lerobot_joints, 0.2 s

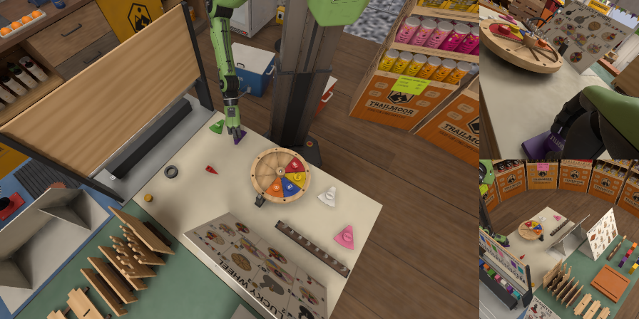R joints -48 37 102 -10 40, 225 -332 25, 12 5 -99, 99 -2 12, 24, tips 15 25 124, 24 64 125, 7 64 125, -10 40 65. Torso joints 909. Base. Camera 791 -276 849, -46 -5 -89, 1 100 -6
{"j1.pos": -48.0, "j2.pos": 37.0, "j3.pos": 102.5, "j4.pos": -9.8, "j5.pos": 39.5, "grip.pos": 25, "thumb_x.pos": 15.1, "thumb_y.pos": 24.9, "thumb_z.pos": 124.1, "index_x.pos": 23.7, "index_y.pos": 63.8, "index_z.pos": 125.4, "middle_x.pos": 6.7, "middle_y.pos": 63.9, "middle_z.pos": 125.2, "ring_x.pos": -10.0, "ring_y.pos": 40.3, "ring_z.pos": 65.4, "t1.pos": 908.8, "forward.pos": 0.0, "left.pos": 0.0, "turn_left.pos": 0.0}

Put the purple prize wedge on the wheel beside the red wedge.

{"j1.pos": -49.4, "j2.pos": 39.4, "j3.pos": 104.8, "j4.pos": -10.3, "j5.pos": 40.6, "grip.pos": 8, "thumb_x.pos": 16.1, "thumb_y.pos": 38.8, "thumb_z.pos": 121.1, "index_x.pos": 22.9, "index_y.pos": 56.9, "index_z.pos": 123.4, "middle_x.pos": 5.6, "middle_y.pos": 56.7, "middle_z.pos": 122.5, "ring_x.pos": -10.0, "ring_y.pos": 40.2, "ring_z.pos": 62.4, "t1.pos": 908.8, "forward.pos": 0.0, "left.pos": 0.0, "turn_left.pos": 0.0}
